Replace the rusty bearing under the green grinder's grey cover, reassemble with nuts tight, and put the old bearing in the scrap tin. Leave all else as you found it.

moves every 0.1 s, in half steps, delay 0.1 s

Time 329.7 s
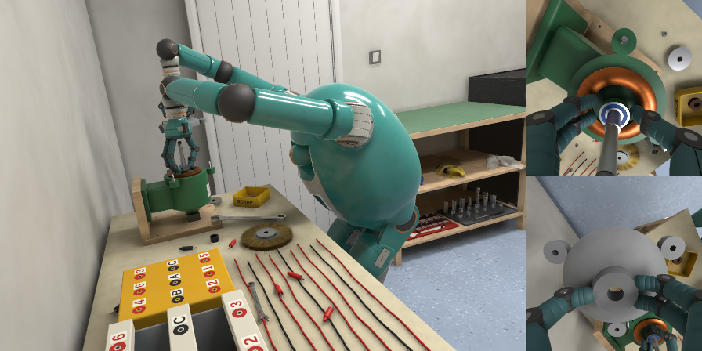C517 R421545595500600500597501476038t500472630i512528631m488527631e460513653 L430575534497600493564508576039t500527644i512471646m488470646e482527483

L504492503505500497500t500514502i500496501m500499500
L504480503509500496500t500514502
L502472500509500496500t500512502i500500501m500501500
L500470498509500498500t500496500i500502500
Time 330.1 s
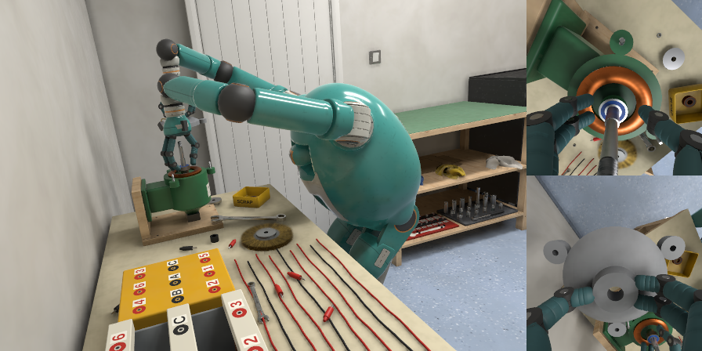C517 R421545596500600500597500476038t500472630i512528631m488527631e460513653 L431572534500600498564502576054t500540646i512468647m488469646e483527483

L500482498506500499500t500492500
Lt500491499
L500500500
hold
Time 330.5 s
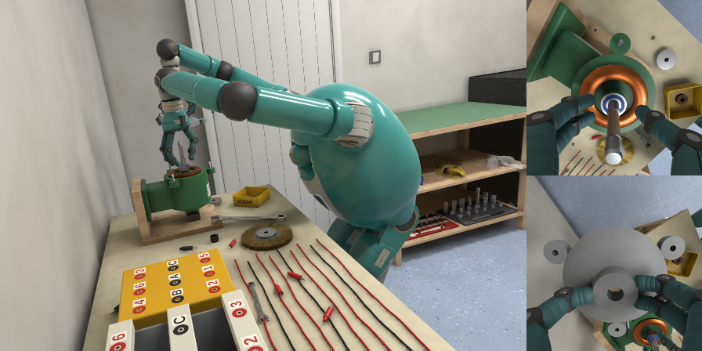C517 R421545596500600500597501476038t500472630i512528631m488527631e460513653 L431569534500600500564500577045t500533646i512470647m488470646e483526482

Lt500499500
L500508500
L502518500
L502522500
L500520498
